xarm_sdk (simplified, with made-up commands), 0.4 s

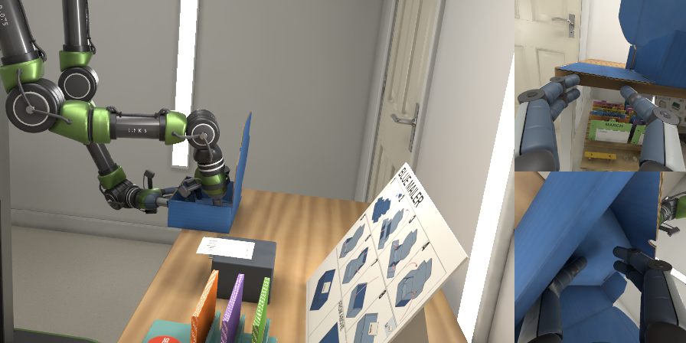R 499 -6 34, -24 59 -77, -71 43 56, 37, tips 0 -28 146, 12 26 147, -12 27 147. L 428 197 -20, 99 4 16, 3 -100 5, 58, tips 0 38 146, 12 -37 146, -12 -37 147. Base. Camera 722 -1307 503, -7 96 -27, 99 10 9
right.set_servo_cartesian([498.7, -5.5, 34.0, 144.1, 18.5, -134.0])
right.set_gripper_position(250)
right.move_thumb(0.0, -27.6, 145.5)
right.move_index(11.5, 26.5, 146.9)
right.move_middle(-11.5, 26.7, 146.8)
left.set_servo_cartesian([427.8, 197.1, -19.8, 16.3, -80.5, 165.6])
left.set_gripper_position(394)
left.move_thumb(0.0, 38.4, 145.5)
left.move_index(11.5, -37.4, 146.3)
left.move_middle(-11.5, -37.0, 146.7)
base.move(0.0, 0.0, 0.0)

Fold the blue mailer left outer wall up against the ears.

right.set_servo_cartesian([498.3, -6.6, 26.7, 143.8, 18.1, -134.1])
right.set_gripper_position(424)
right.move_thumb(0.0, -53.2, 147.3)
right.move_index(11.5, 26.4, 147.0)
right.move_middle(-11.5, 27.5, 146.8)
left.set_servo_cartesian([440.3, 199.7, 9.8, -68.9, -68.5, 252.6])
left.set_gripper_position(397)
left.move_thumb(0.0, 39.1, 145.3)
left.move_index(11.5, -36.4, 146.2)
left.move_middle(-11.5, -37.2, 146.7)
